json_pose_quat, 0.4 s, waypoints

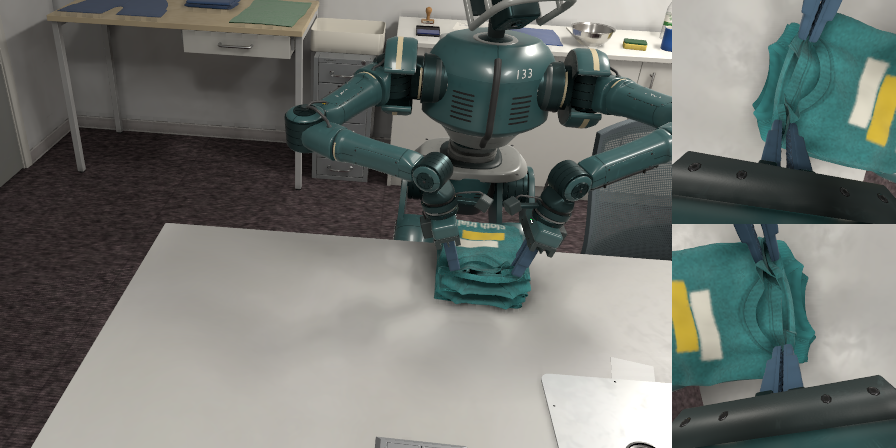R 458 -72 801, -1 30 -95, 100 5 0, 2. L 458 56 802, 1 -29 -96, -100 -4 0, 8. Base. Camera 1613 -212 1559, -86 -7 -51, -11 99 3
{"right": {"position": [0.458, -0.072, 0.801], "rotation": [0.110, -0.683, -0.715, -0.106], "gripper": 0.002}, "left": {"position": [0.458, 0.056, 0.802], "rotation": [0.102, 0.711, -0.687, 0.107], "gripper": 0.008}, "base": [0.000, 0.000, 0.000]}

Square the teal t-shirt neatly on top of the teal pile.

{"right": {"position": [0.461, -0.072, 0.809], "rotation": [0.117, -0.684, -0.714, -0.097], "gripper": 0.003}, "left": {"position": [0.461, 0.055, 0.809], "rotation": [0.109, 0.712, -0.686, 0.099], "gripper": 0.003}}
